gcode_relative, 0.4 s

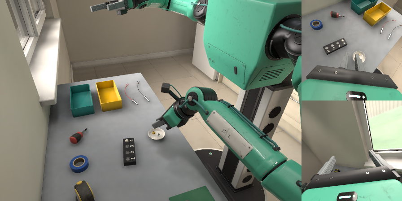R 544 -297 450, 88 46 -8, 45 -88 -16, 110. L 436 72 121, 43 -53 -73, -77 -64 1, 20. Camera 649 609 602, -27 -79 -56, -95 33 0

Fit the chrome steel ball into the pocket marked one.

T1 G91 G1 X-0.2 Y-0.4 Z0.0
T2 G91 G1 X-39.6 Y-15.5 Z-47.4
